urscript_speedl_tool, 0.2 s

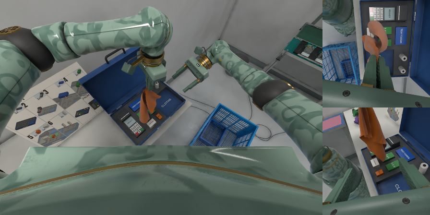R 88 478 373, -77 46 -44, -50 0 86, 80. L -43 393 290, -12 99 -7, -51 -1 86, 3. Base. Head 0 63. Camera 741, 0 89 45, 100 0 0

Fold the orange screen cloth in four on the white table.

speedl(in_tool([0.000, 0.000, 0.000, 0.00, 0.00, 0.00]), a=5) # right
rq_move(69) # right
speedl(in_tool([0.000, 0.000, 0.000, 0.00, 0.00, 0.00]), a=5) # left
rq_move(242) # left
set_base([0.000, 0.000, 0.00])
set_head([0.00, 0.00])
